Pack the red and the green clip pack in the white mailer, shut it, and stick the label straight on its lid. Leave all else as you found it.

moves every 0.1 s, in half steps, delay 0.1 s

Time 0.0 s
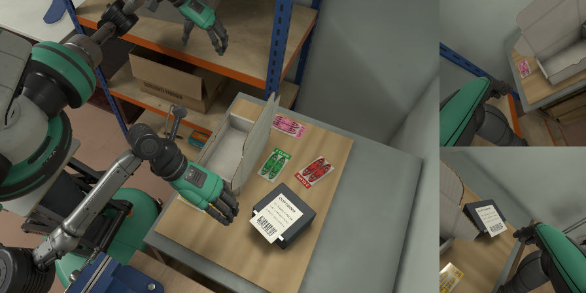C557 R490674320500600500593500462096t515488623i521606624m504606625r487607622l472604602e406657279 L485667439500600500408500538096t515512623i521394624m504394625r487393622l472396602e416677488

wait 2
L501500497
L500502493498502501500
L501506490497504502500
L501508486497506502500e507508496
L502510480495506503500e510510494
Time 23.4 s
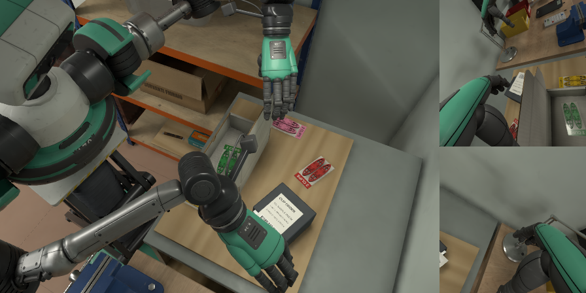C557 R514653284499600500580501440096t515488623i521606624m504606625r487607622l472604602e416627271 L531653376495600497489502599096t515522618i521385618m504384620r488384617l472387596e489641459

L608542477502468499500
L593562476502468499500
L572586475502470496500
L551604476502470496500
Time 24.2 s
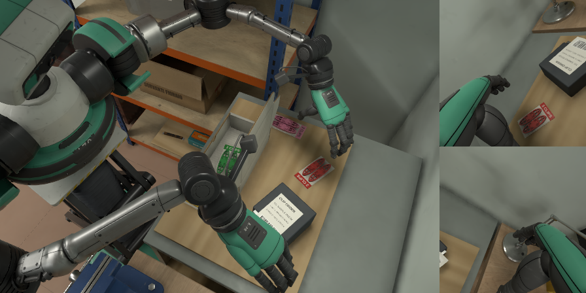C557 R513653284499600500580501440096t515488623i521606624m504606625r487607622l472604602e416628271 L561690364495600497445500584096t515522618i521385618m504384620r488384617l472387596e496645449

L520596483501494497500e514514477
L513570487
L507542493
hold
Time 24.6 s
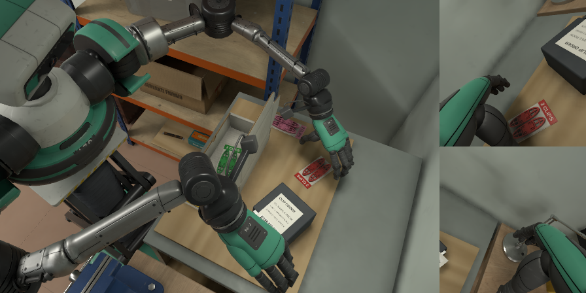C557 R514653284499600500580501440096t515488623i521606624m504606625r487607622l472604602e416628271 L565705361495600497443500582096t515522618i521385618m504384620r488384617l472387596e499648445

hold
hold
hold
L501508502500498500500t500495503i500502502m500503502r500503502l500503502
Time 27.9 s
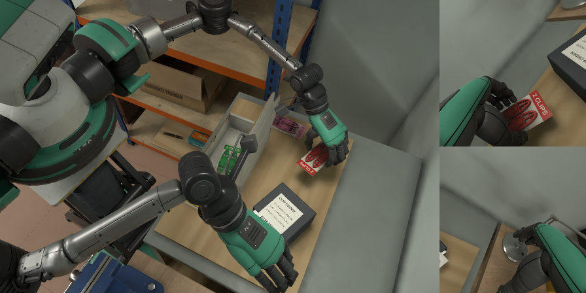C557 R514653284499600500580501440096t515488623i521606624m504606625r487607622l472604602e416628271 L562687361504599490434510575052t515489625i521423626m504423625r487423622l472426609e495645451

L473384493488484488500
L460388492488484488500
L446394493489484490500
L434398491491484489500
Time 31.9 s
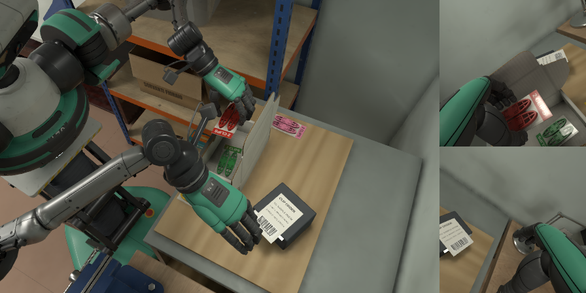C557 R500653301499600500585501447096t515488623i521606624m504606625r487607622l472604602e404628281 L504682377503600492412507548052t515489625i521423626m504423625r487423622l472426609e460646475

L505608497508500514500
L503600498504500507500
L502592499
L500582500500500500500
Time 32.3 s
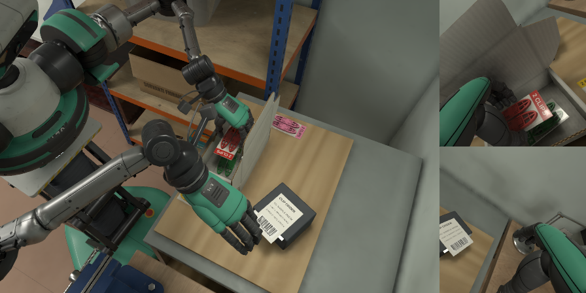C557 R500653301499600500585501447096t515488623i521606624m504606625r487607622l472604602e404628281 L505701377498600495412501548052t515489625i521423626m504423625r487423622l472426609e462649474

L498568501e505504497
L498554501
L500532500
L500518500
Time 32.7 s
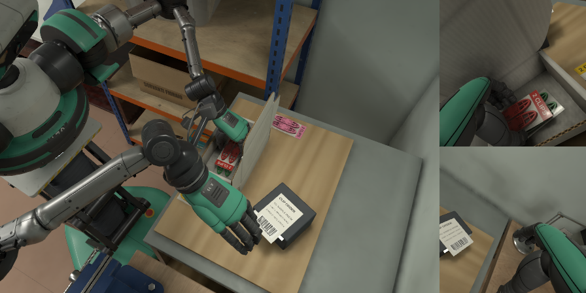C557 R500653300499600500585501447096t515488623i521606624m504606625r487607622l472604602e404628281 L505713377498600495412501548052t515489625i521423626m504423625r487423622l472426609e463650473

L500506500
hold
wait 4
L498498501
hold
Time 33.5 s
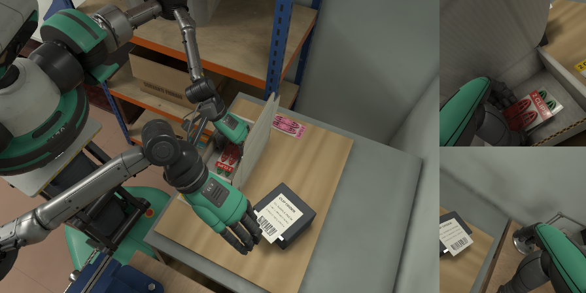C557 R500653301499600500585501447096t515488623i521606624m504606625r487607622l472604602e404628281 L505714377498600495412501548052t515489625i521423626m504423625r487423622l472426609e463650473

hold
Lt499484498i500511498
hold
Rt500502501i500498501m500497500r500497500l500498501 Lt500488499i500509499m500501499
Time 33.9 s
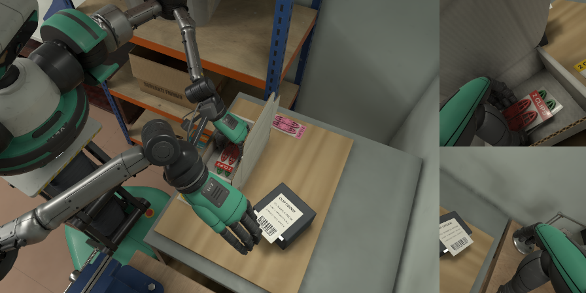C557 R500653301499600500585501447096t515488623i521606624m504606625r487607622l472604602e404628281 L505714377498600495412501548052t514490624i521424626m504423625r487423622l472426609e463650473

Rt500508501i500492501m500492500r500492500l500494503 L500498500t501496500i500503500m500501500r500501500
Rt500511501i500489501m500488500r500488500l500492504 Lt501500500i500499500m500499500r500499500l500499500
Rt500512500i500487500m500488500r500488500 Lt501501500i500498500m500499500r500498500l500498500
Rt500512500i500489500m500488500r500488500l501495502 Lt500501500i500498500m500498500r500498500l500497500
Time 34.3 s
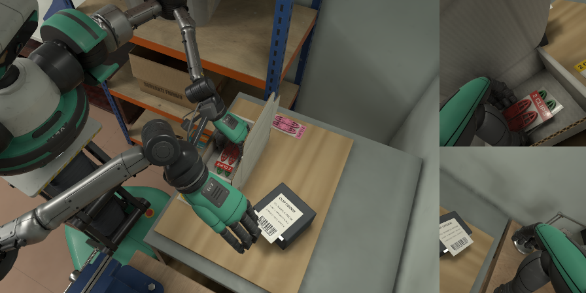C557 R500653301499600500585501447080t515499624i521593626m504594625r488594622l472597606e404628281 L505714377498600495412501548055t514491624i521422626m504422625r487422622l472426609e463650473

Rt500513500i500489500m500488500r500488500l501493503 Lt500502500i500498500m500497500r500497500l500497500
Rt500514500i500488500m500488500r500488500l500488503 Lt500504500i500495500m500494500r500494500l500494500
Rt500512500i500489500m500488500r500488500l500485502 Lt500502500i500494500r500494500l500490500
Rt500510500i500488500m500488500r500488500l500487500 Lt501499500
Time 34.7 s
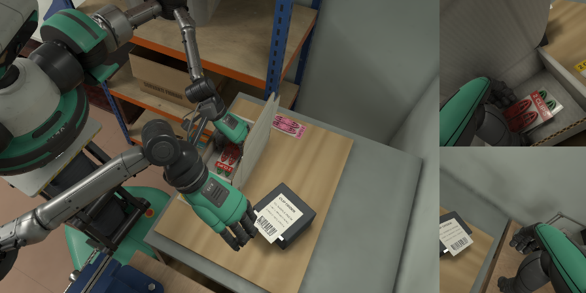C557 R500653301499600500585501447049t515515624i521579626m504579625r488579622l472583610e404628281 L505714377498600495412501548063t514494624i521417626m504416625r487416622l472418609e463650473

Rt500509500i500489500m500488500r500489500l500490499 Ll500495500
Rt500508500i500494500m500495500r500495500l500491500 Lt500498500l500498500
Rt500502500i500496500m500496500r500496500l500495500
Rt500503500l500496500 Lt500499500
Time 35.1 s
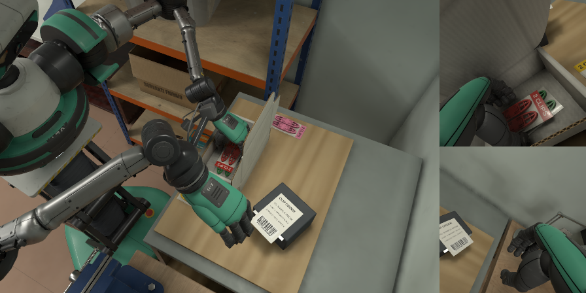C557 R500653301499600500585501447030t515524624i521569626m504569625r488570622l472571609e404628281 L505714377498600495412501548062t515492624i521415626m504415625r487415622l472413609e463650473

Rt500502499i500497499
Rt501511498i500493499m500496499l500499500
Rt500501500i500499500m500499500
Rt500506499i500497499m500498499 L500496500
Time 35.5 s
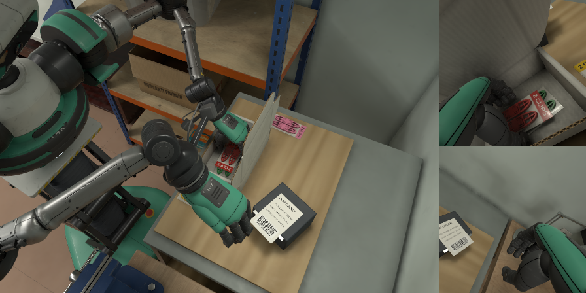C557 R500653301499600500585501447019t516530623i521563625m504566625r488568622l472570609e404628281 L505714377498600495412501548062t515492624i521415626m504415625r487415622l472413609e463650473

Rt499496501i500504500m500502500 L500488500
L498476501
L498444504
Ri500501501 L494414506
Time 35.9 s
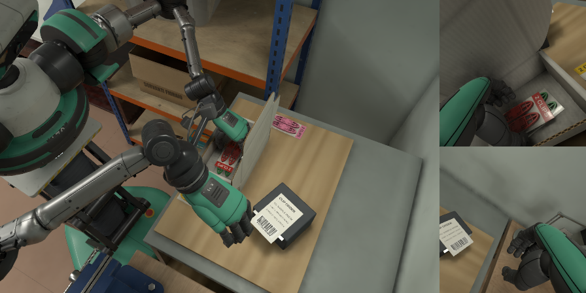C557 R500653301499600500585501447026t515527624i521567625m504568625r488568622l472570609e404628281 L505705377499600495412501548062t515492624i521415626m504415625r487415622l472413609e462649474

L490414511
L488432512
L494462509
hold
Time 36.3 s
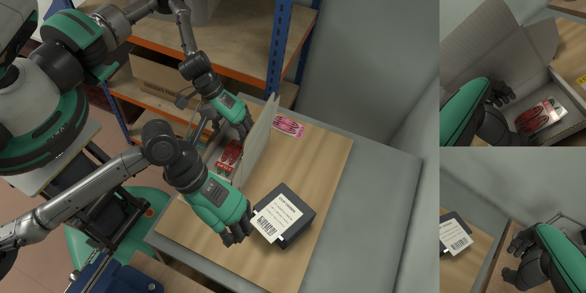C557 R500653301499600500585501447026t515527624i521567626m504568625r488568622l472570609e404628281 L503693379499600495412501548062t515492624i521415626m504415625r487415622l472413609e460648476

hold
hold
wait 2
R498498501
hold
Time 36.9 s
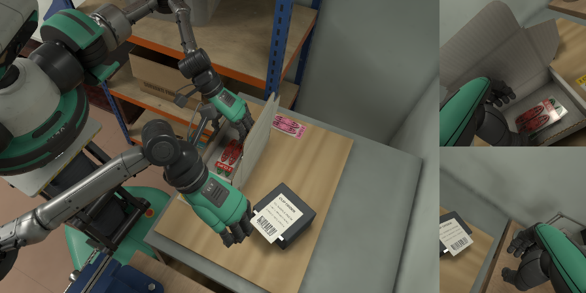C557 R500653301499600500585501447026t515527624i521567626m504568625r488568622l472570609e404628281 L503694379498600495412501548062t515492624i521415626m504415625r487415622l472413609e460648476

hold
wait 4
Le499506498
hold
hold
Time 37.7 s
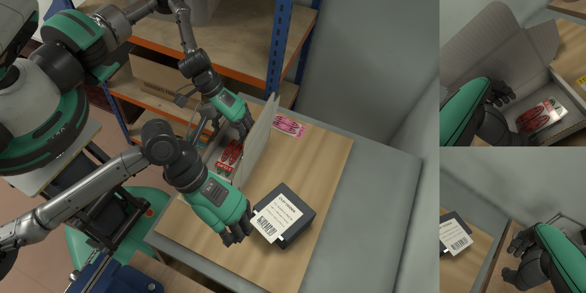C557 R500653301499600500585501447026t515527624i521567626m504568625r488568622l472570609e404628281 L503694379498600495412501548062t515492624i521415626m504415625r487415622l472413609e460649476

hold
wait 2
L499500498498500501500
hold
hold
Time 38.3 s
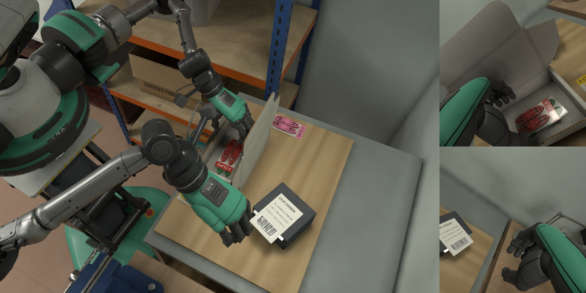C557 R500653301499600500585501447026t515527624i521567626m504568625r488568622l472570609e404628281 L503694379498600494412501548062t515492624i521415626m504415625r487415622l472413609e460648476

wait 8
L500500500500498500500
hold
L500500500501500502500
hold
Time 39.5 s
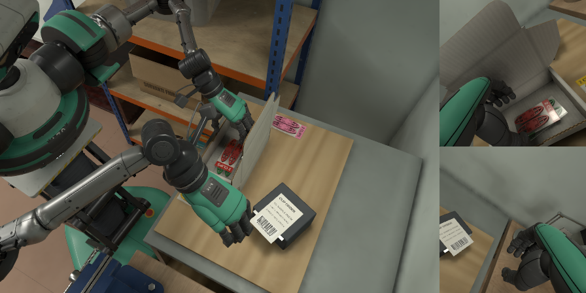C557 R500653301499600500585501447026t515527624i521567626m504568625r488568622l472570609e404628281 L503694379497600495412500547062t515492624i521415626m504415625r487415622l472413609e460648476

Le498508501
Le500534500
Re499494498 L498502501e498550497
Le498580489
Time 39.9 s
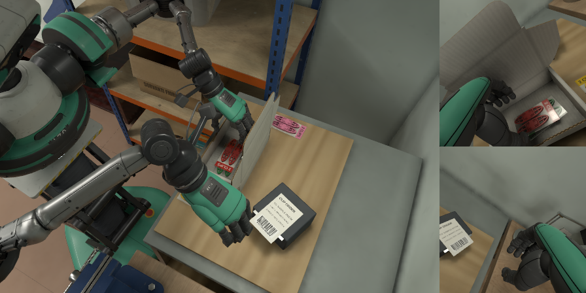C557 R500654301498600500585501447026t515527624i521567626m504568625r488568622l472570609e404629281 L503694379497600495412500548062t515492624i521415626m504415625r487415622l472413609e461653476

Re496488500 Le489660462
Le471764410
Le458754411
hold
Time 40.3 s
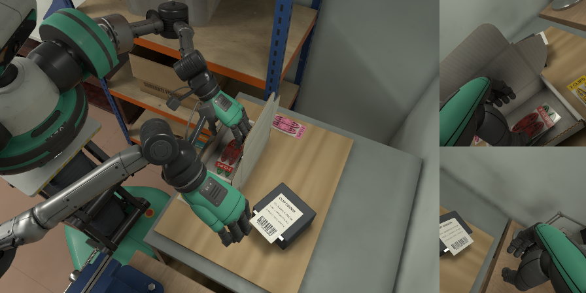C557 R500653300499600500585501447026t515527624i521567626m504568625r488568622l472570609e404628281 L502691375500600495415503552062t515492624i521415626m504415625r487415622l472413609e461681464

hold
hold
hold
R498500501502500499500
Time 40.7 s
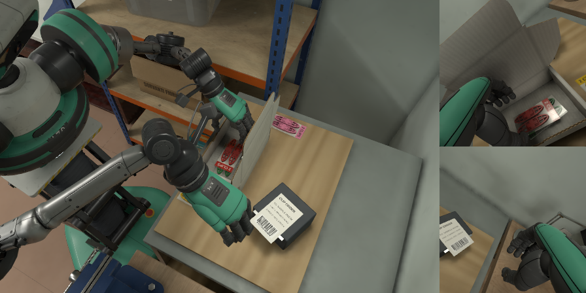C557 R500653301499600500585501447026t515527624i521567626m504568625r488568622l472570609e404628281 L503694379498600495412500548062t515492624i521415626m504415625r487415622l472413609e457689462

R502502508506500499500
R506504522513502494500
R509506534521504492500e499502498
R509506546529504490500e495496496
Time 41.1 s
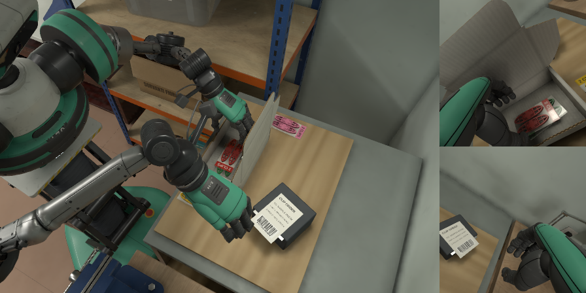C557 R502654307504599512584503445026t515527624i521567626m504568625r488568622l472570609e404628280 L503694379498600495412500548062t515492624i521415626m504415625r487415622l472413609e457689462

R508504556536506490500e495500496
R510504566545508489500e498502497
R511502575553510491500e497506495
R508494582561512493500e493504493 Le500496500
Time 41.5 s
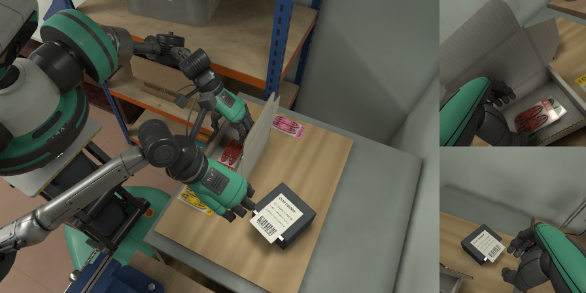C557 R504655321512591540581515443026t515527624i521567626m504568625r488568622l472570609e403629279 L503694379498600495412500548062t515492624i521415626m504415625r487415622l472413609e457689462

R503488590570516495500e494506490
R498482593580520500500e493508488
R495470592588524505500e493506488
R495464588593528514500e494506490
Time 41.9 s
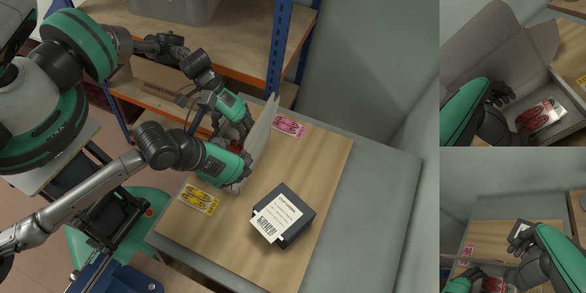C557 R505649343522555581573546449026t515527624i521567626m504568625r488568622l472570609e402630278 L503694379498600495412500548062t515492624i521415626m504415625r487415622l472413609e457688462

R496456578601530523500e495506491
R495446564606532532500e491506489
R495444550611534540500e490510487
R498446532614534548500e490510487
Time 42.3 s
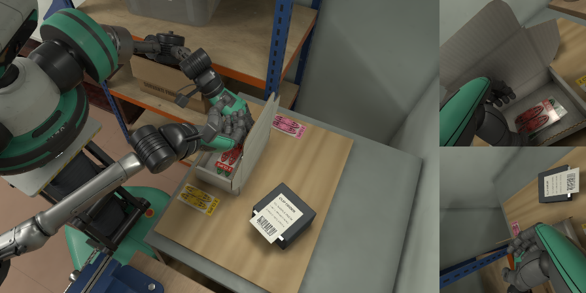C557 R504636358540491591548587488026t515527624i521567626m504568625r488568622l472570609e400631276 L503694379498600495412500548062t515492624i521415626m504415625r487415622l472413609e457689462

R503452512618534555500e490510487
R510460494620534563500e491508489 L500498500
R517472478624534569500
R528478462625534571500
